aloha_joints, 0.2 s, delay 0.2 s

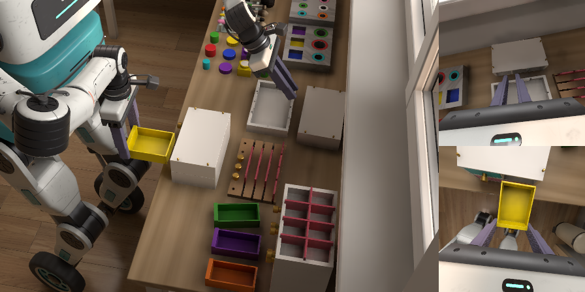R joints 95 20 -111 128 -101 72 95, 287 -53 75, 4 2 -100, 25 -97 0, 77. L joints 62 53 -77 105 -142 70 70, 578 292 71, 56 12 -82, 22 -98 0, 21. Torso joints 345. Base. Camera 871 -745 1090, -28 58 -76, 90 44 0
[1.075, 0.929, -1.343, 1.828, -2.472, 1.227, 1.229, 0.16, 1.666, 0.357, -1.945, 2.242, -1.767, 1.249, 1.652, 0.60, 0.345, 0.000, 0.000, 0.000]

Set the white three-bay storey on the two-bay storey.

[1.054, 0.893, -1.350, 1.742, -2.490, 1.174, 1.209, 0.16, 1.658, 0.357, -1.948, 2.210, -1.767, 1.243, 1.622, 0.52, 0.345, 0.000, 0.000, 0.000]
